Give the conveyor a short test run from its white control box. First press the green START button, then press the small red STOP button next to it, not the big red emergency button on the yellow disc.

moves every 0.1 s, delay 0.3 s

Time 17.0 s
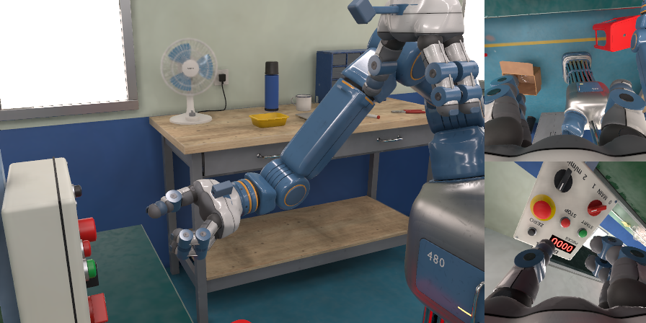C517 R471576422414509450547550427077t500454624i516554619m485554619e570514459 L551521393500600500461500592114t500572616i515429617m485429617e626476407

hold
hold
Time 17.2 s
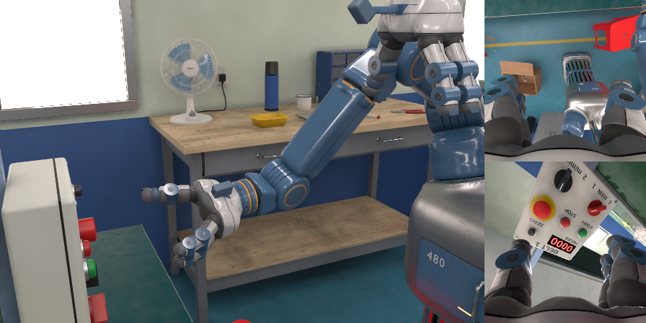C517 R471576422414509450547550427115t500432617i516569618m485569618e570514459 L551521393500600500461500592114t500572616i515429617m485429617e626476407

hold
hold
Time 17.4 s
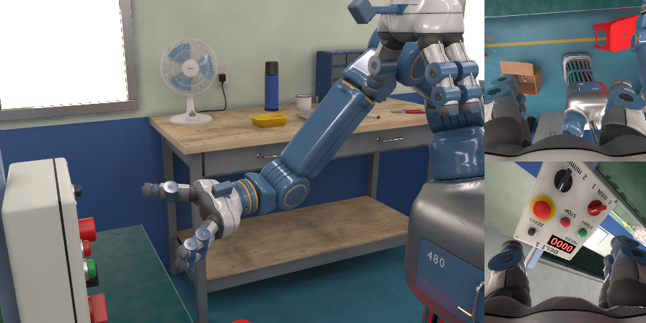C517 R471576422414509450547550427115t500429616i516570618m485570618e570514459 L551521393500600500461500592114t500572616i515429617m485429617e626476407

hold
hold
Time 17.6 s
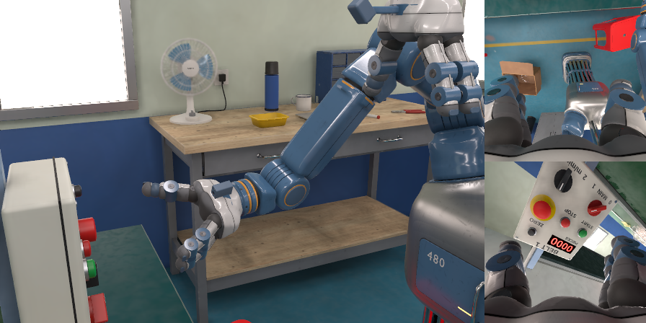C517 R471576422414509450547550427115t500428616i516570618m485570618e570514459 L551521393500600500461500592114t500572616i515429617m485429617e626476407

hold
hold
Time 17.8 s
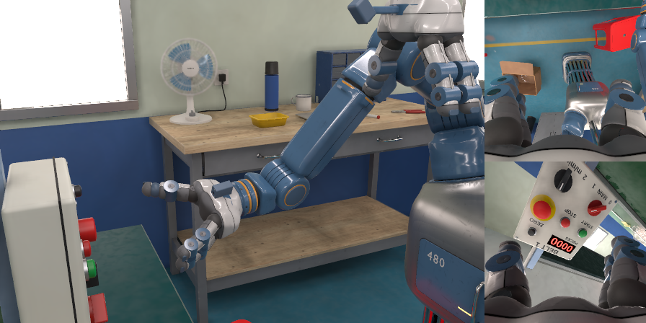C517 R471576422414509450547550427115t500428616i516570618m485570618e570514459 L551521393500600500461500592114t500572616i515429617m485429617e626476407

hold
hold
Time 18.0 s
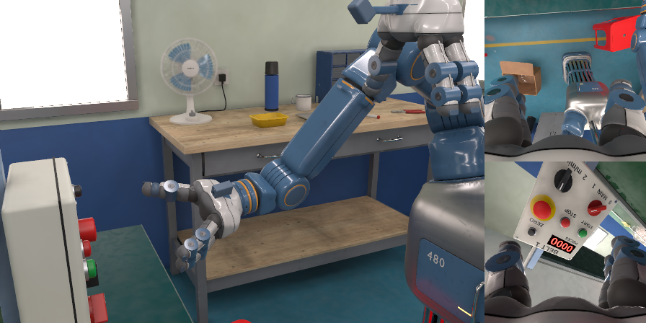C517 R471576422414509450547550427115t500428616i516570618m485570618e570514459 L551521393500600500461500592114t500572616i515429617m485429617e626476407

hold
hold
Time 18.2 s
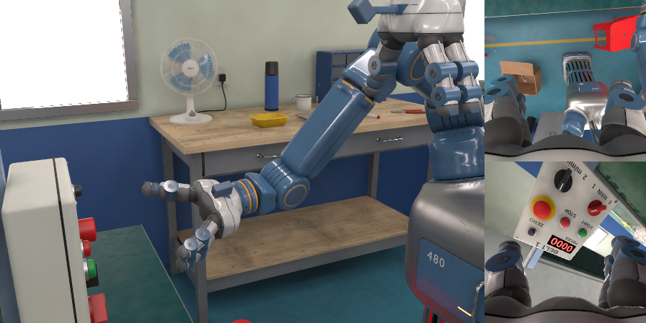C517 R471576422414509450547550427115t500428616i516570618m485570618e570514459 L551521393500600500461500592114t500572616i515429617m485429617e626476407

done
